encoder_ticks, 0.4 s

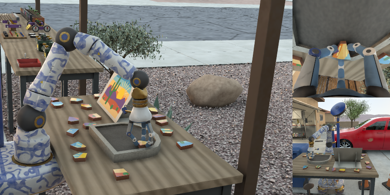R joints -27 24 -58 108 21 55 -34, 460 -169 49, 5 -9 -99, 99 -11 6, 37, tips 0 -20 146, 23 13 146, -29 16 147. Torso joints 416. Base. Camera -163 -1552 709, 40 87 -30, 92 -40 6
1745,2321,1384,3277,2285,2675,1667,37,0,-20,146,23,13,146,-29,16,147,416,0,0,2048

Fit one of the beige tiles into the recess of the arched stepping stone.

1741,2316,1380,3271,2279,2684,1672,43,0,-23,146,26,15,146,-32,18,146,416,0,0,2048
